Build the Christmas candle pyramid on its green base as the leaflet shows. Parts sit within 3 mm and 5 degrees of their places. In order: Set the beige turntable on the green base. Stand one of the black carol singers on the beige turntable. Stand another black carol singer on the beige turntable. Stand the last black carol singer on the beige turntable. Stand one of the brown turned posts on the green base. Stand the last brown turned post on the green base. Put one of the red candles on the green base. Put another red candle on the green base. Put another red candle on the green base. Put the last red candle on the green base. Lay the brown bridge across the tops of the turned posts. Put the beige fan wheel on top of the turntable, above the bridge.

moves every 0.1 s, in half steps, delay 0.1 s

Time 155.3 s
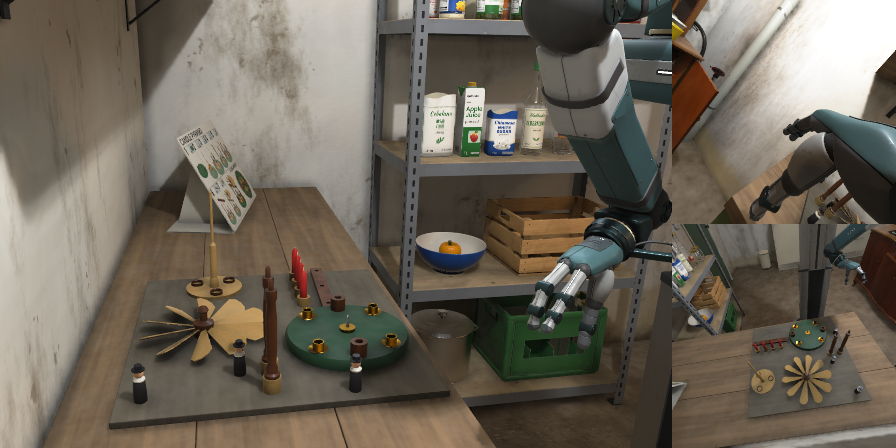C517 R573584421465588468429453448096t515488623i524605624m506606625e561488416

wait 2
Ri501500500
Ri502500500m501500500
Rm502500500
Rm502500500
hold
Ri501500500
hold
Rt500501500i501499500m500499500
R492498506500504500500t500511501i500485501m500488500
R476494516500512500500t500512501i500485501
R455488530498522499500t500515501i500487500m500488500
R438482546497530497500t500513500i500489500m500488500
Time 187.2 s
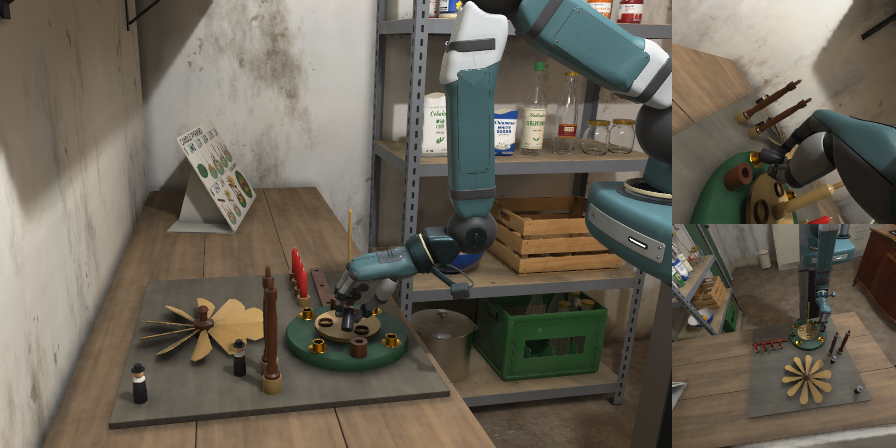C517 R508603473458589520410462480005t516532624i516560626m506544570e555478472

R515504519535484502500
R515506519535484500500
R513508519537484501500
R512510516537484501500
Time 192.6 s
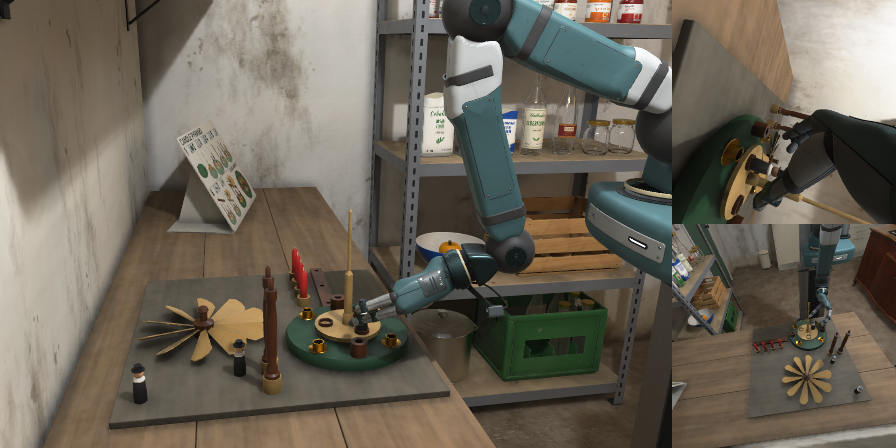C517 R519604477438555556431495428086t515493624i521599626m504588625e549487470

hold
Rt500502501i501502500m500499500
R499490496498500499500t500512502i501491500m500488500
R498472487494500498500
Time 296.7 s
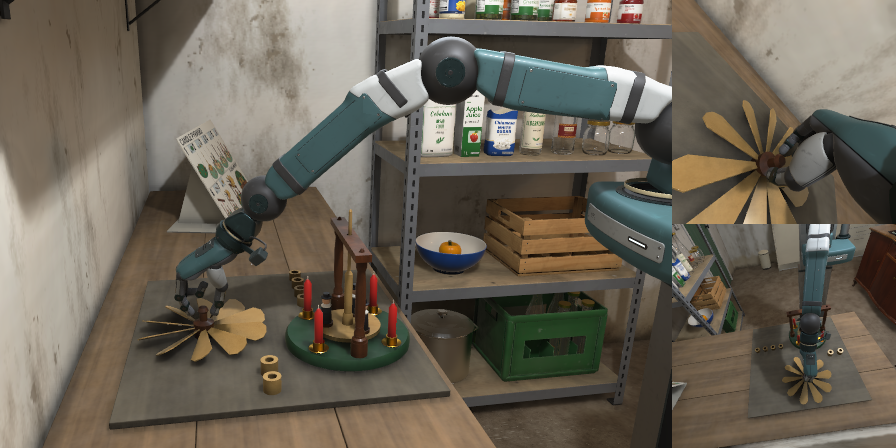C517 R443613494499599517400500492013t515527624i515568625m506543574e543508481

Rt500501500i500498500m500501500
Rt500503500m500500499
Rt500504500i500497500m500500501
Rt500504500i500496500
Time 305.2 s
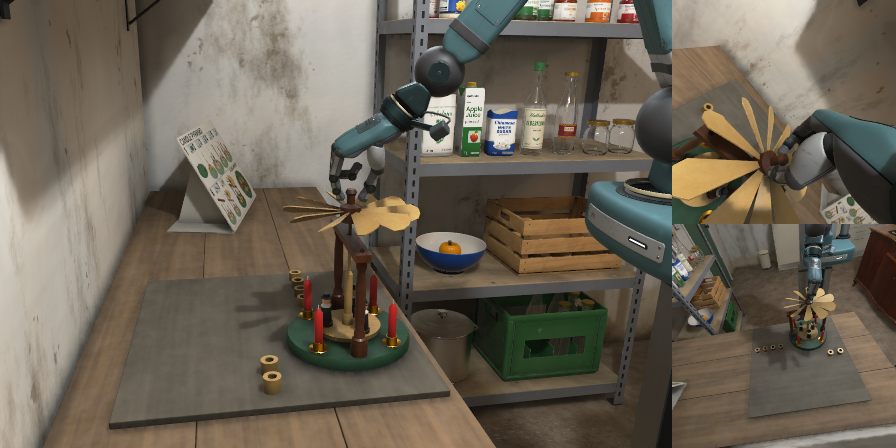C517 R508558490492597523401495490011t515528624i515566625m506543573e600444474

R513446498m500500501
R529440494t500493500i499507500
R548440492i500505500
R560444489t500493500i500507500
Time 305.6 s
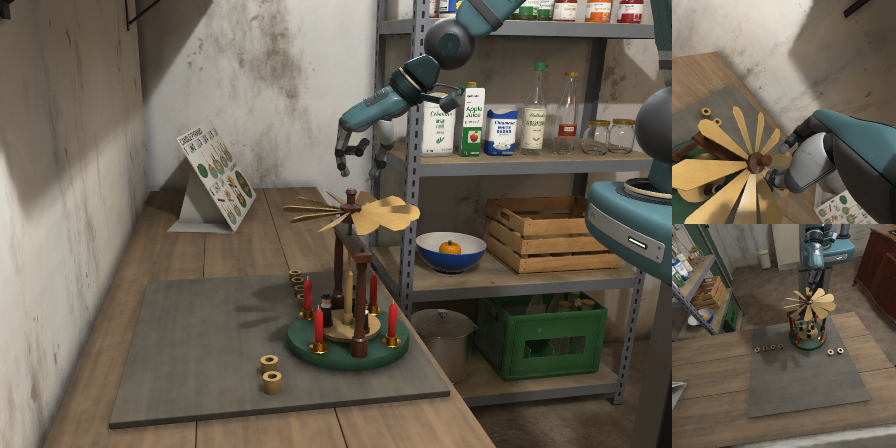C517 R512546489492597523401494490019t515523624i515571625m506543574e610441472

R562446489
R553452491t500495500i500505500
R543462494
R531474495t500497500i500503500
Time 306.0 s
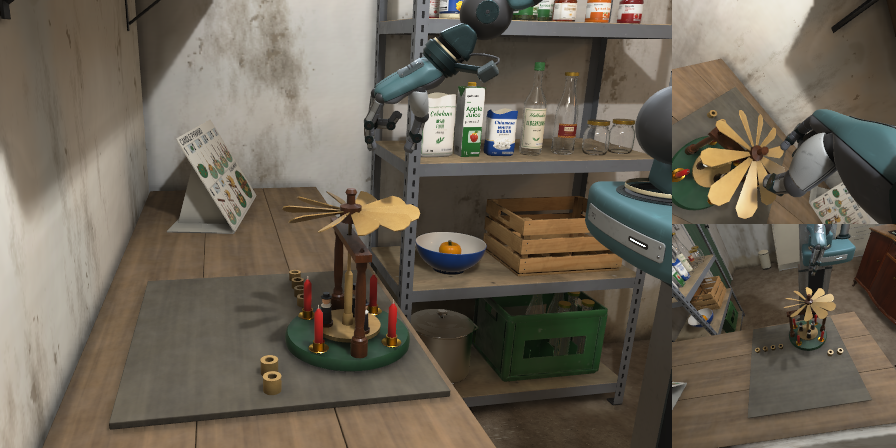C517 R524536487492597523401494490029t515517624i515577625m506543574e629440468

R520484498
R511490499
hold
hold
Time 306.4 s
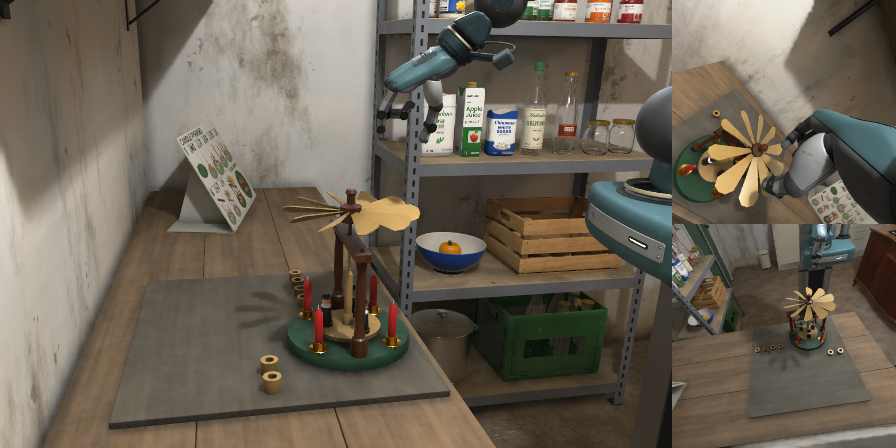C517 R528533487492597523401495490032t515515624i515579625m506543574e637441467

hold
hold
hold
hold
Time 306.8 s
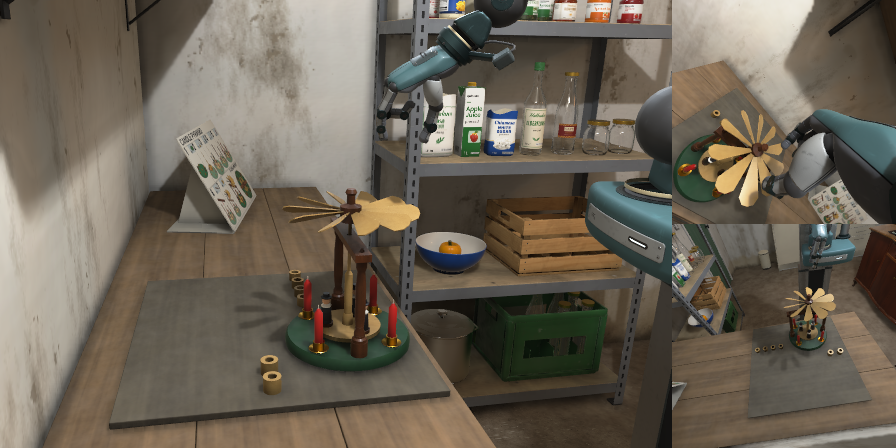C517 R528533487492597523401495490032t515515624i515579625m506543574e637441467

hold
hold
hold
hold
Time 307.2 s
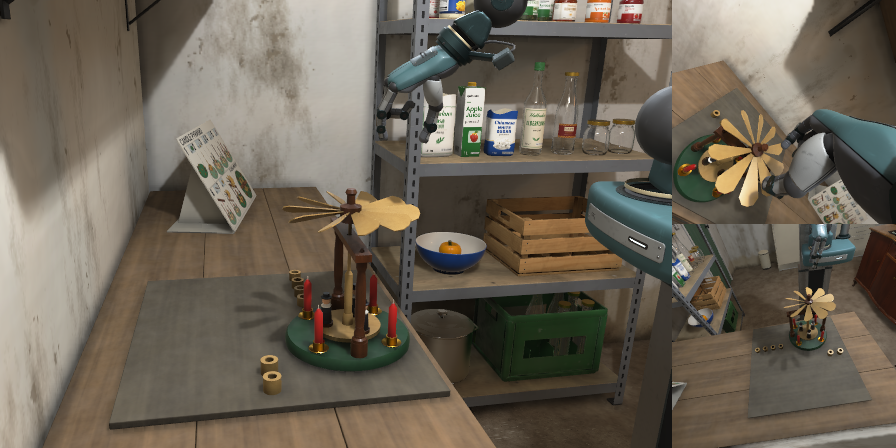C517 R528533487492597523401495490032t515515624i515579625m506543574e637441467

done
